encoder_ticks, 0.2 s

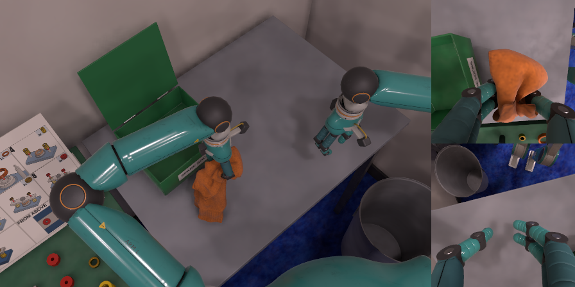R joints 119 66 -63 113 106 -100 -32, 453 -132 151, 0 2 -100, -32 95 2, 30, tips 0 -24 146, 12 23 147, -12 23 147. L joints 136 74 -86 116 -70 88 -90, 454 162 147, 3 1 -100, -94 -33 -4, 10, tips 0 31 145, 12 4 145, -12 3 145. Torso joints 355. Base. Camera 4 190 1042, 49 -3 -87, -17 -98 -6
3399,2798,1336,3328,3257,912,1679,30,0,-24,146,12,23,147,-12,23,147,3590,2887,1070,3367,1254,3049,1019,10,0,31,145,12,4,145,-12,3,145,355,0,0,2048

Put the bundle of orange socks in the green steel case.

3399,2798,1336,3328,3257,912,1679,30,0,-24,146,12,24,146,-12,23,147,3577,2891,1068,3326,1245,3057,990,0,0,24,143,12,8,143,-12,8,143,355,0,0,2048
